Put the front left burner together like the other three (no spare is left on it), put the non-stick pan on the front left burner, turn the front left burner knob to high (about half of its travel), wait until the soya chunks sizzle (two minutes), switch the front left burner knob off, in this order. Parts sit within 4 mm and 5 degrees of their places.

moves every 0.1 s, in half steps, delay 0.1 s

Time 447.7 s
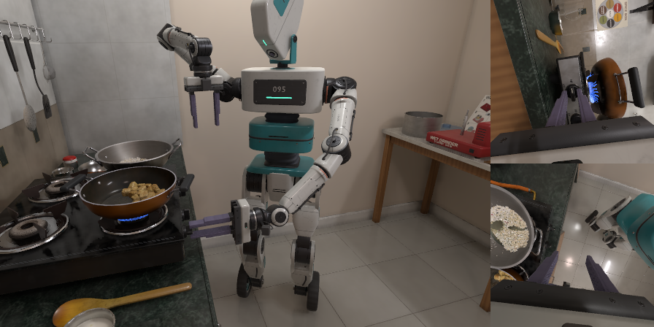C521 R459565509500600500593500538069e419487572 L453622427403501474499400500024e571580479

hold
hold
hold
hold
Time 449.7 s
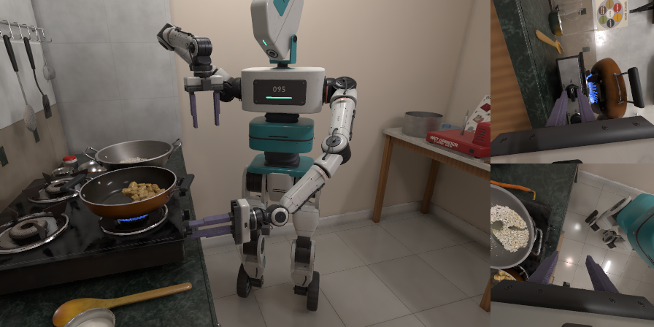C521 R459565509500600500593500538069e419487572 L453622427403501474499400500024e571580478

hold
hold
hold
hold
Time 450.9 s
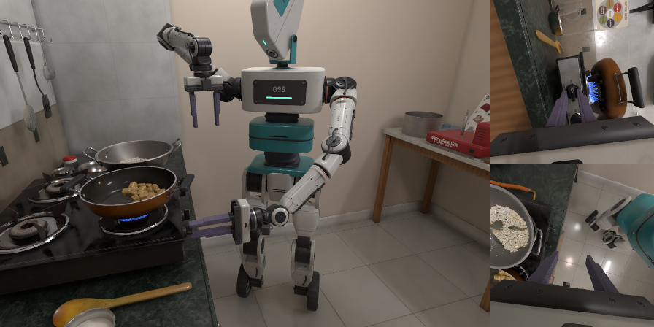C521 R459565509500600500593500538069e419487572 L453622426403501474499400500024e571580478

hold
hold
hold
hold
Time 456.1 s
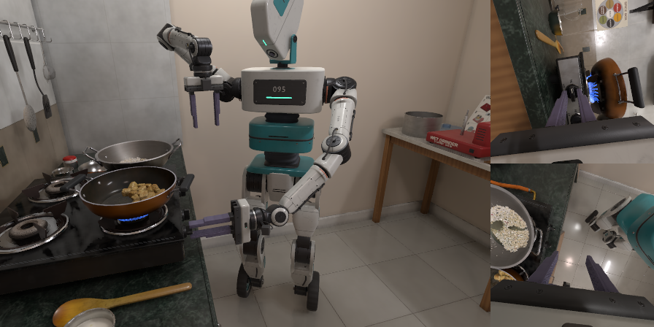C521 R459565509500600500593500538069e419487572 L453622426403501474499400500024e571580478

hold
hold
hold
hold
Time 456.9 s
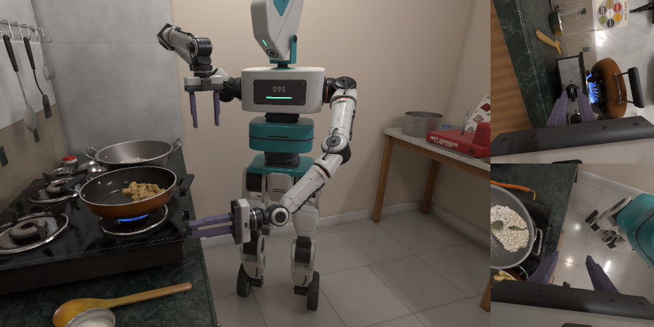C521 R459565509500600500593500538069e419487572 L453622426403501474499400500024e571580478

hold
hold
hold
hold
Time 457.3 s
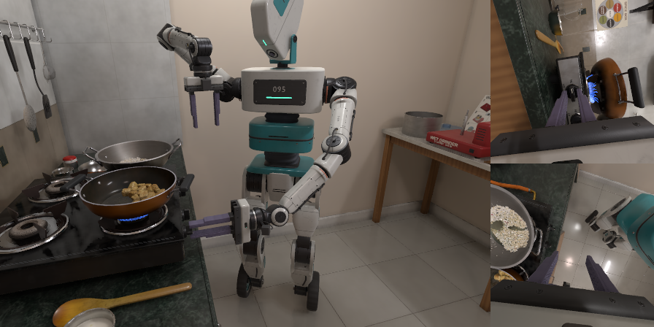C521 R459565509500600500593500538069e419487572 L453622426403501474499400500024e571580478

hold
hold
hold
hold
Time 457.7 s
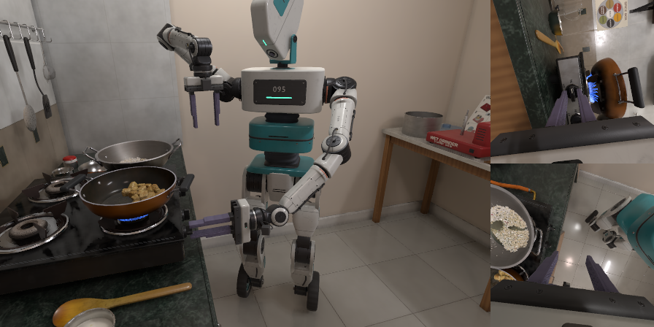C521 R459565509500600500593500538069e419487572 L453622426403501474499400500024e571580478

hold
hold
hold
hold
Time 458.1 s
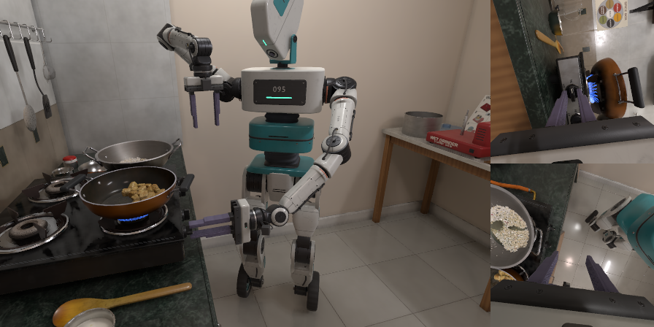C521 R459565509500600500593500538069e419487572 L453622426403501474499400500024e571580478

hold
hold
hold
hold
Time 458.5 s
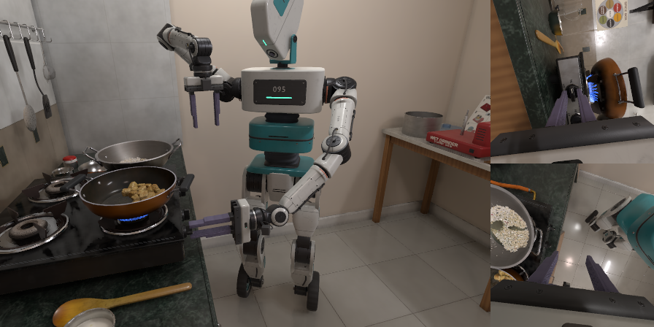C521 R459565509500600500593500538069e419487572 L453622426403501474499400500024e571580478

hold
hold
hold
hold
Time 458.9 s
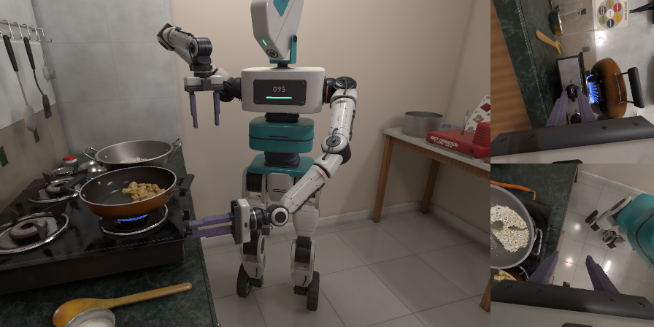C521 R459565509500600500593500538069e419487572 L453622426403501474499400500024e571580478

hold
hold
hold
hold
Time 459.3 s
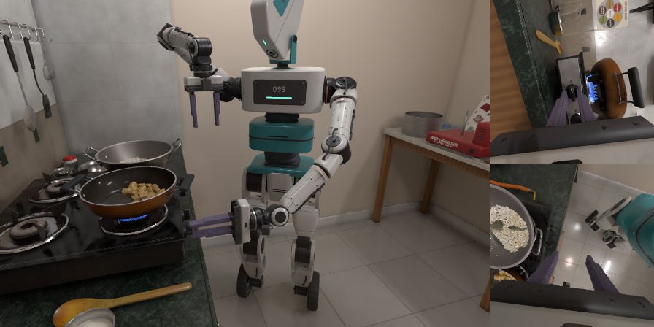C521 R459565509500600500593500538069e419487572 L453622426403501474499400500024e571580478

hold
hold
hold
hold
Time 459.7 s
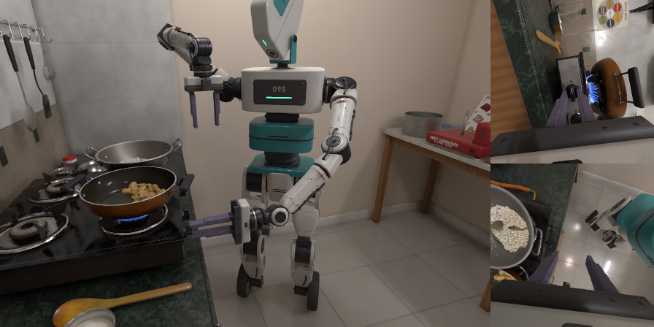C521 R459565509500600500593500538069e419487572 L453622426403501474499400500024e571580478

hold
hold
hold
hold
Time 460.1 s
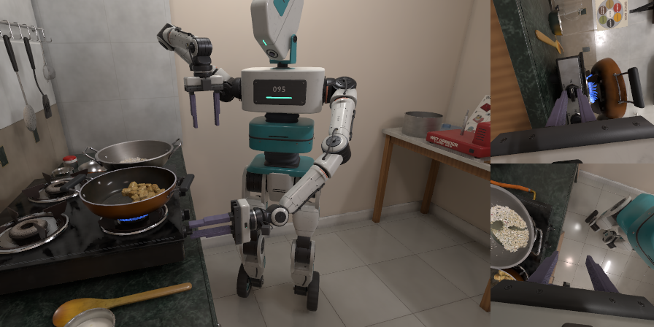C521 R459565509500600500593500538069e419487572 L453622426403501474499400500024e571580478

hold
hold
hold
hold
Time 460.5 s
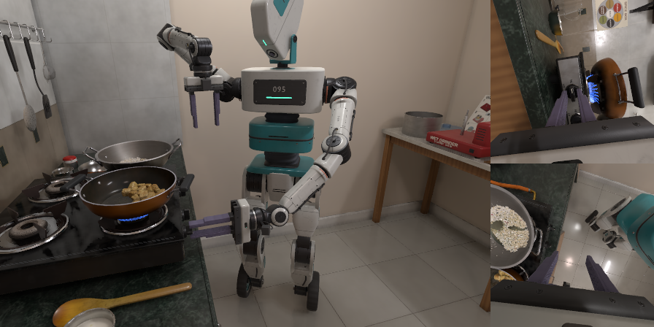C521 R459565509500600500593500538069e419487572 L453622426403501474499400500024e571580478

hold
hold
hold
hold
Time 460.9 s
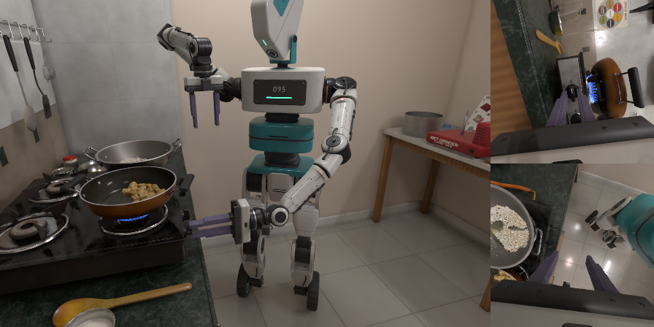C521 R459565509500600500593500538069e419487572 L453622426403501474499400500024e571580478

hold
hold
hold
hold
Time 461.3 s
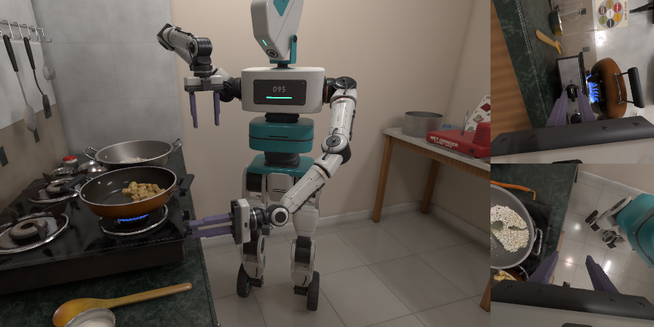C521 R459565509500600500593500538069e419487572 L453622426403501474499400500024e571580478

hold
hold
hold
hold
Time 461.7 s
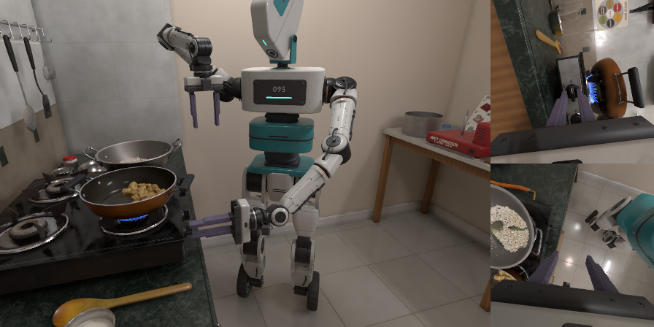C521 R459565509500600500593500538069e419487572 L453622426403501474499400500024e571580478

hold
hold
hold
hold
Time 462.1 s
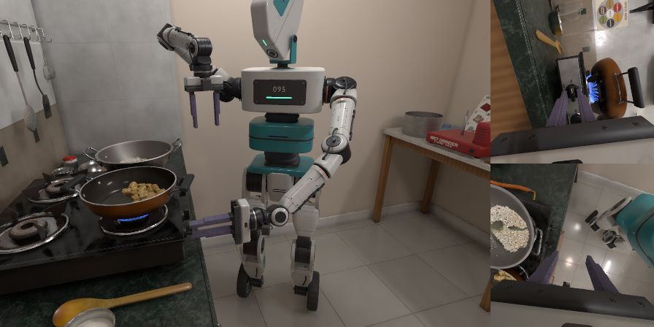C521 R459565509500600500593500538069e419487572 L453622426403501474499400500024e571580478

hold
hold
hold
hold
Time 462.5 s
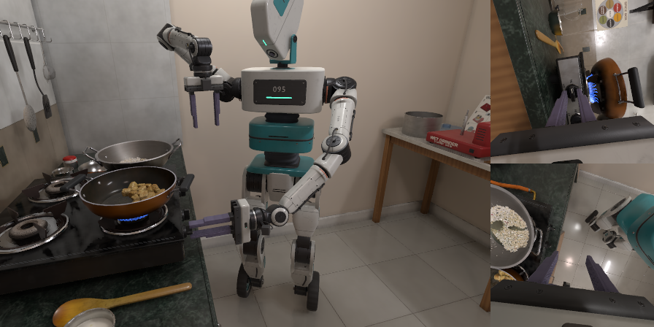C521 R459565509500600500593500538069e419487572 L453622426403501474499400500024e571580478

hold
hold
hold
hold
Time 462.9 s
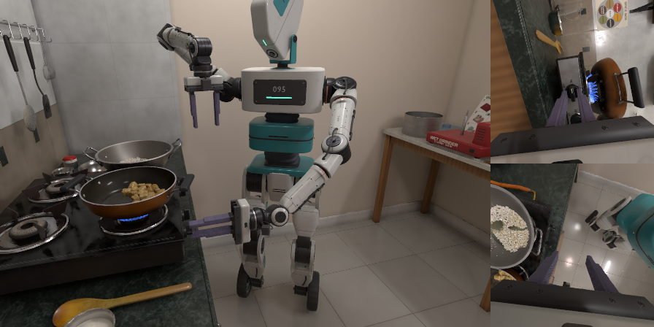C521 R459565509500600500593500538069e419487572 L453622426403501474499400500024e571580478

hold
hold
hold
hold
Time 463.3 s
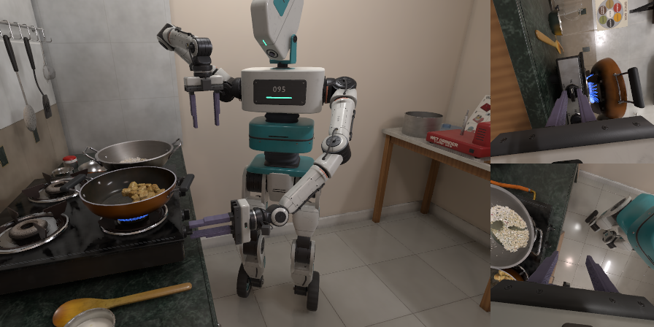C521 R459565509500600500593500538069e419487572 L453622426403501474499400500024e571580478

hold
hold
hold
hold
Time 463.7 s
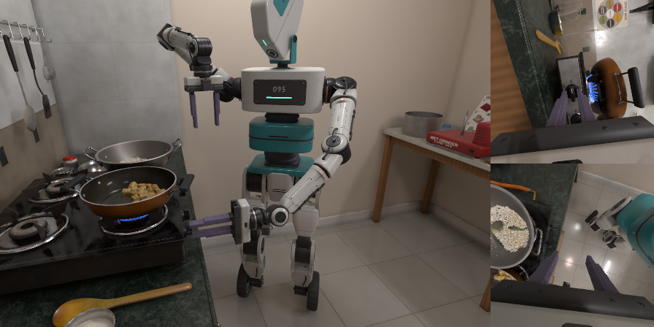C521 R459565509500600500593500538069e419487572 L453622426403501474499400500024e571580478

hold
hold
hold
hold
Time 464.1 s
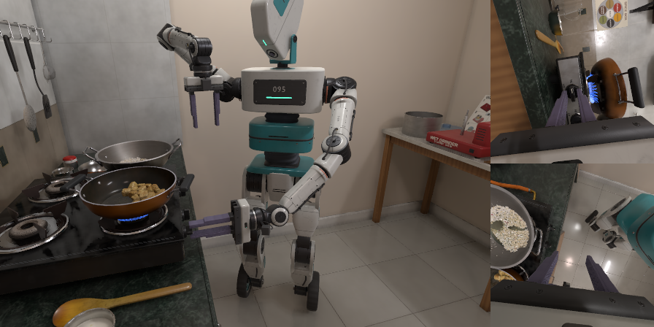C521 R459565509500600500593500538069e419487572 L453622426403501474499400500024e571580478

hold
hold
hold
hold
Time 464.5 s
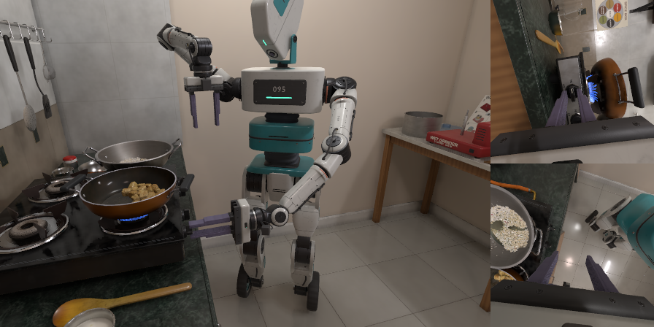C521 R459565509500600500593500538069e419487572 L453622426403501474499400500024e571580478

hold
hold
hold
hold
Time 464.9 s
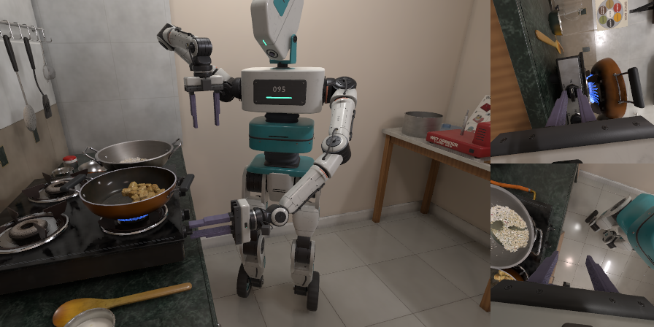C521 R459565509500600500593500538069e419487572 L453622426403501474499400500024e571580478

hold
hold
hold
hold
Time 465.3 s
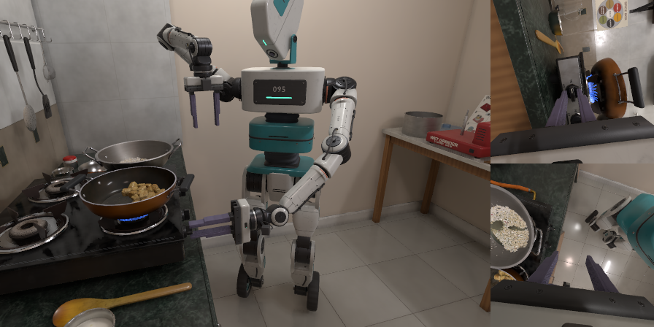C521 R459565509500600500593500538069e419487572 L453622426403501474499400500024e571580478

hold
hold
hold
hold
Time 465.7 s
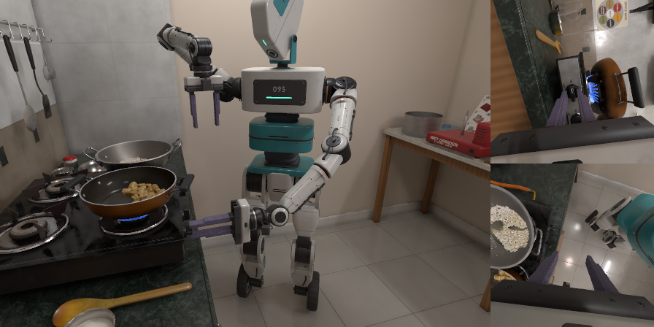C521 R459565509500600500593500538069e419487572 L453622426403501474499400500024e571580478

hold
hold
hold
hold
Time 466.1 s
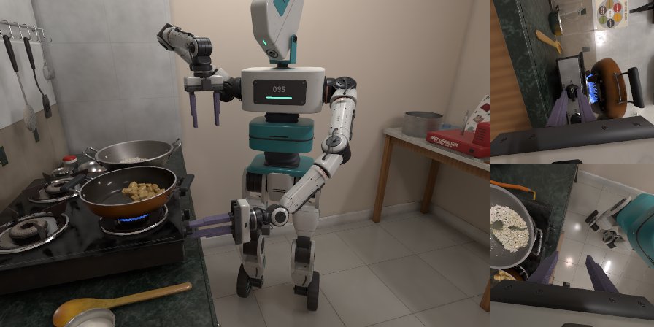C521 R459565509500600500593500538069e419487572 L453622426403501474499400500024e571580478

hold
hold
hold
hold
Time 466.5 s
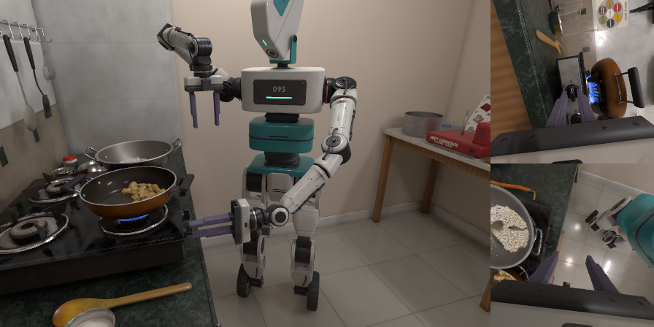C521 R459565509500600500593500538069e419487572 L453622426403501474499400500024e571580478

hold
hold
hold
hold
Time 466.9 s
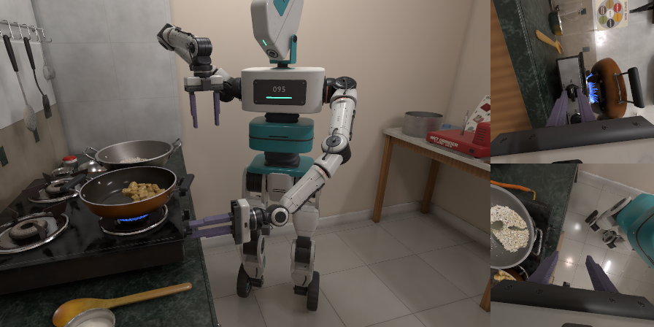C521 R459565509500600500593500538069e419487572 L453622426403501474499400500024e571580478

hold
hold
hold
hold
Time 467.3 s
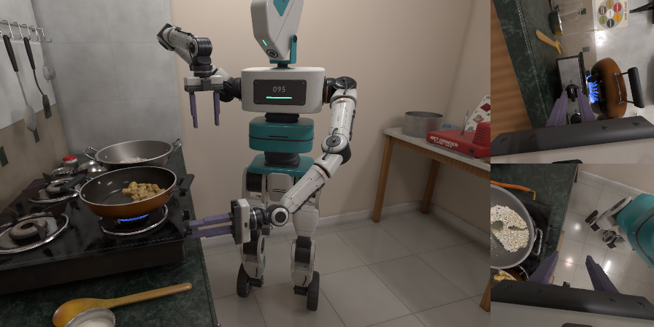C521 R459565509500600500593500538069e419487572 L453622426403501474499400500024e571580478

hold
hold
hold
hold
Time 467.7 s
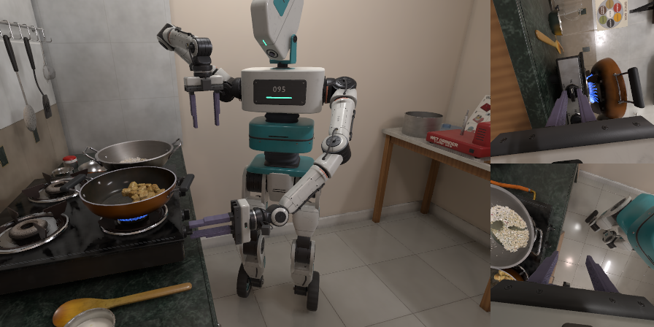C521 R459565509500600500593500538069e419487572 L453622426403501474499400500024e571580478

hold
hold
hold
hold
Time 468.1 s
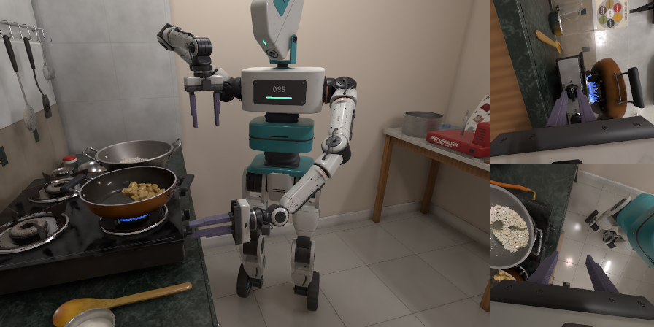C521 R459565509500600500593500538069e419487572 L453622426403501474499400500024e571580478

hold
hold
hold
hold
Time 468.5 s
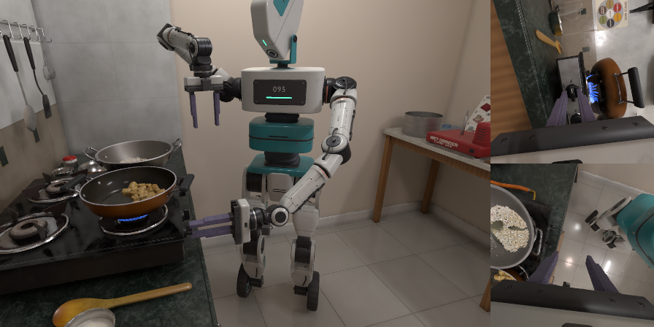C521 R459565509500600500593500538069e419487572 L453622426403501474499400500024e571580478

hold
hold
hold
hold
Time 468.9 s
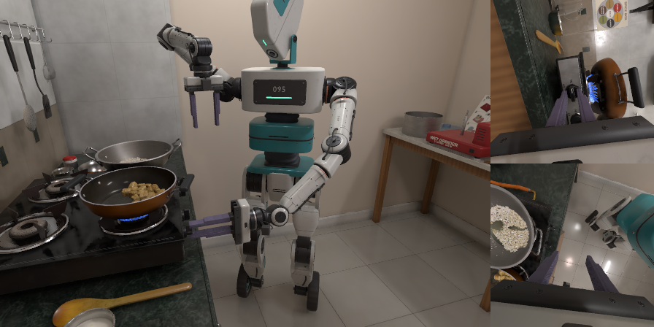C521 R459565509500600500593500538069e419487572 L453622426403501474499400500024e571580478

hold
hold
hold
hold
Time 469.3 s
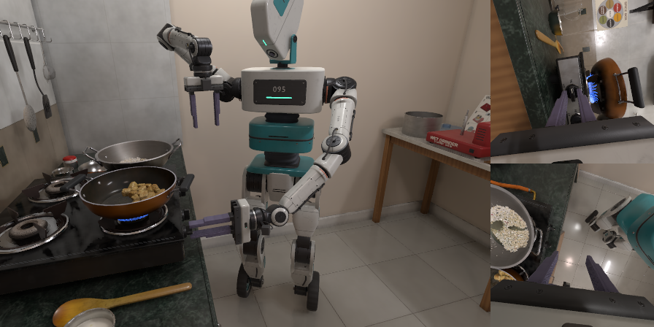C521 R459565509500600500593500538069e419487572 L453622426403501474499400500024e571580478

hold
hold
hold
hold
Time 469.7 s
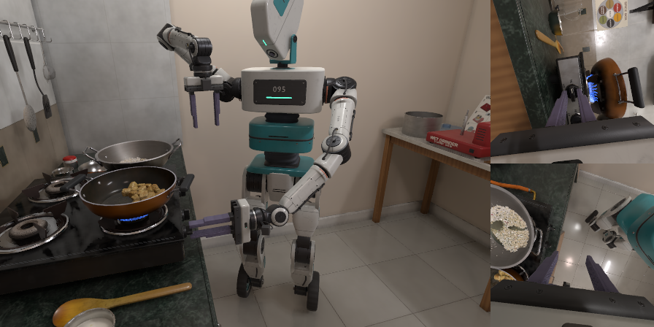C521 R459565509500600500593500538069e419487572 L453622426403501474499400500024e571580478

hold
hold
hold
hold
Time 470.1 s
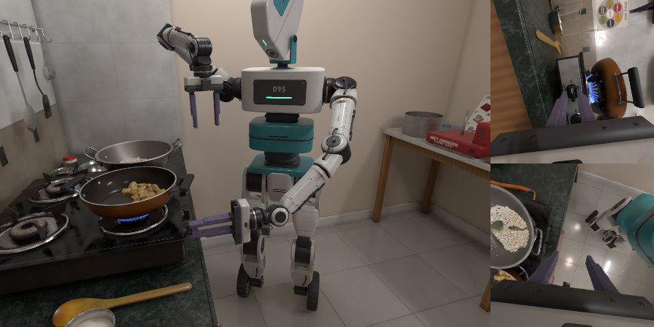C521 R459565509500600500593500538069e419487572 L453622426403501474499400500024e571580478

hold
hold
hold
hold
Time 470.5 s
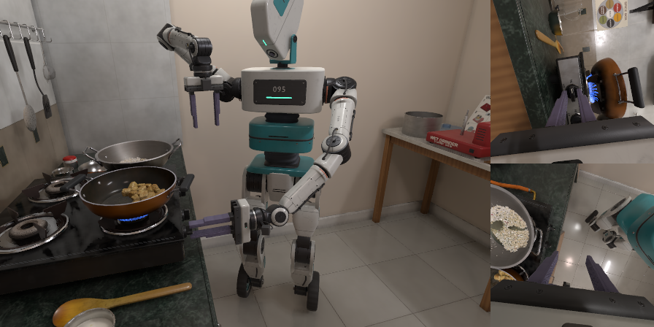C521 R459565509500600500593500538069e419487572 L453622426403501474499400500024e571580478

hold
hold
hold
hold
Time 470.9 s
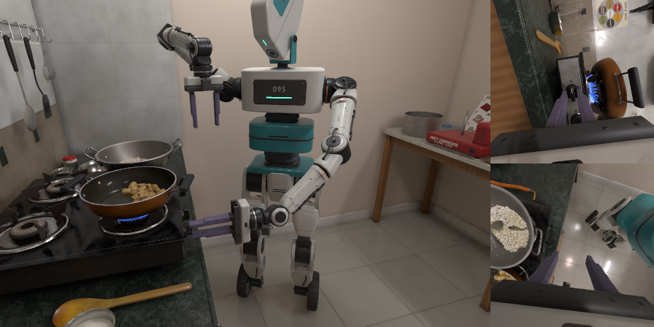C521 R459565509500600500593500538069e419487572 L453622426403501474499400500024e571580478

hold
hold
hold
hold
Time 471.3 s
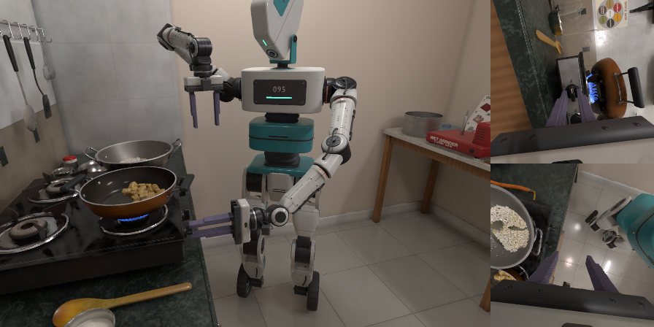C521 R459565509500600500593500538069e419487572 L453622426403501474499400500024e571580478

hold
hold
hold
hold
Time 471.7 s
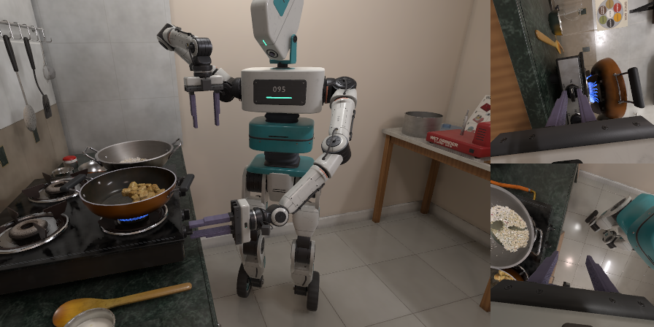C521 R459565509500600500593500538069e419487572 L453622426403501474499400500024e571580478

hold
hold
hold
hold
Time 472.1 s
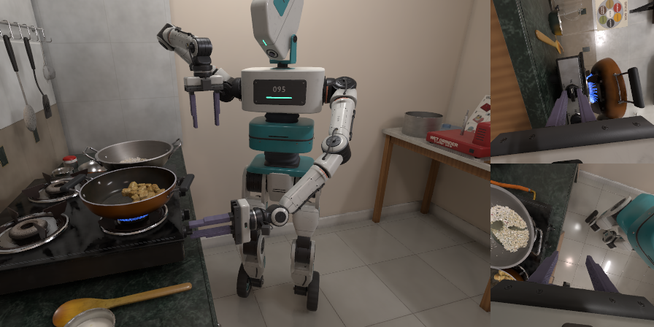C521 R459565509500600500593500538069e419487572 L453622426403501474499400500024e571580478

hold
hold
hold
hold
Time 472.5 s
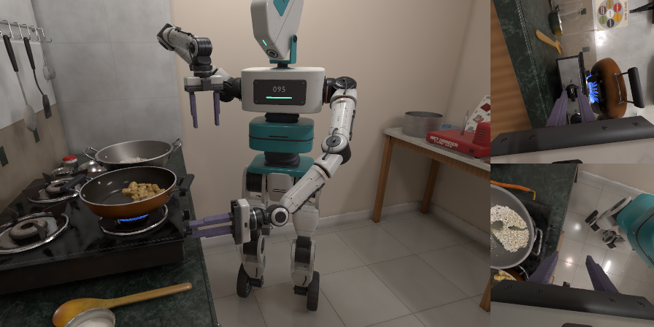C521 R459565509500600500593500538069e419487572 L453622426403501474499400500024e571580478

hold
hold
hold
hold
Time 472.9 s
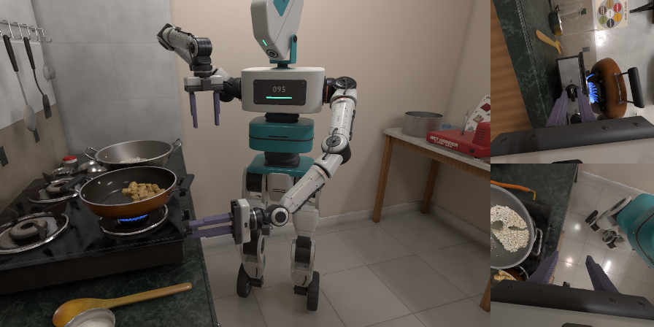C521 R459565509500600500593500538069e419487572 L453622426403501474499400500024e571580478

hold
hold
hold
hold
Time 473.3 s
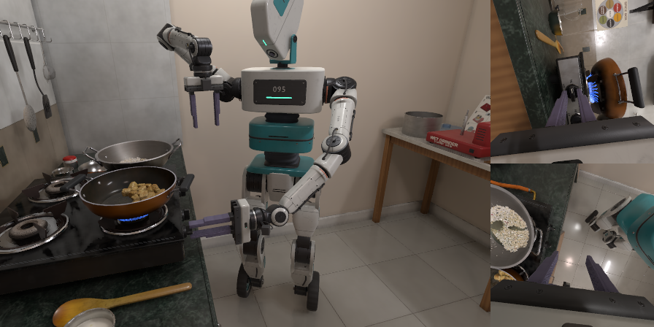C521 R459565509500600500593500538069e419487572 L453622426403501474499400500024e571580478

hold
hold
hold
hold
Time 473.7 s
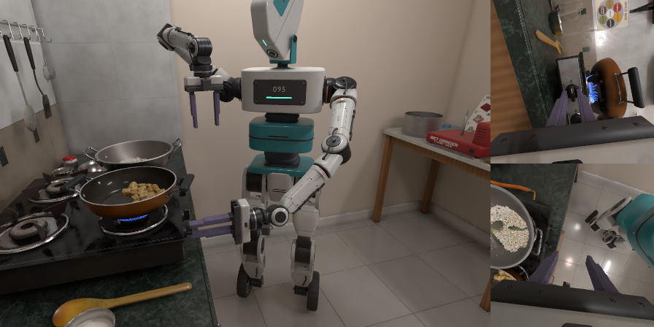C521 R459565509500600500593500538069e419487572 L453622426403501474499400500024e571580478

hold
hold
hold
hold
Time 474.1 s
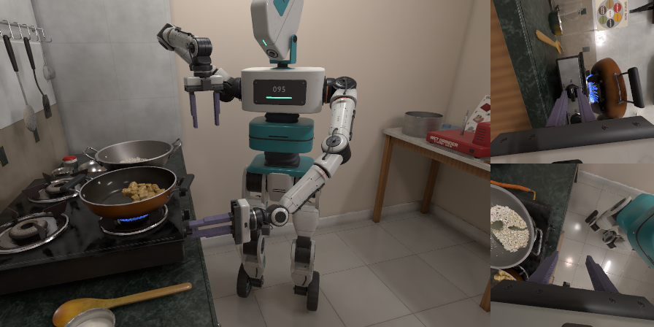C521 R459565509500600500593500538069e419487572 L453622426403501474499400500024e571580478

hold
hold
hold
hold
